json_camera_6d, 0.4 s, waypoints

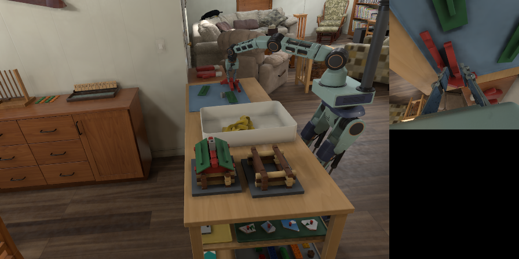R 301 -413 2065, 8 61 79, -100 8 4, 33. Base. Camera 764, -9 -87 -49
{"arm": {"position": [0.301, -0.413, 2.065], "rotation": [0.042, 0.790, -0.611, -0.996, 0.084, 0.041], "gripper": 0.033}, "base": [0.000, 0.000, 0.000]}

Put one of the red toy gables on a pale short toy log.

{"arm": {"position": [0.304, -0.392, 2.091], "rotation": [0.042, 0.788, -0.614, -0.996, 0.084, 0.040], "gripper": 0.033}, "base": [0.000, 0.000, 0.000]}
